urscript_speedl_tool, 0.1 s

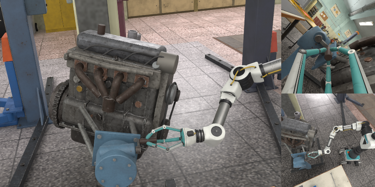R -16 762 1248, -100 0 -8, -7 -34 94, 16, tips 0 -13 198, 12 6 199, -14 10 199. Camera 1606, -3 40 92, 100 7 0

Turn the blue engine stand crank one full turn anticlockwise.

speedl(in_tool([0.001, 0.001, -0.006, 0.00, 0.00, 0.00]), a=5)
rq_move(255)
set_thumb([0.005, -0.131, 0.051])
set_index([0.170, 0.100, 0.086])
set_middle([-0.206, 0.099, 0.105])
